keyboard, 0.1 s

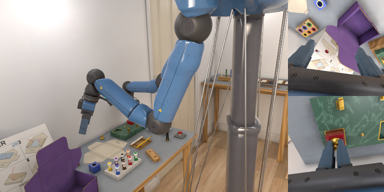R -136 617 1508, 0 100 0, -61 0 -79, 12. L -288 408 929, -34 94 -3, 9 0 -100, 94. Base. Camera 697, -2 30 95, 100 7 0

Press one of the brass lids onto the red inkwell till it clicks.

R> f5 x12
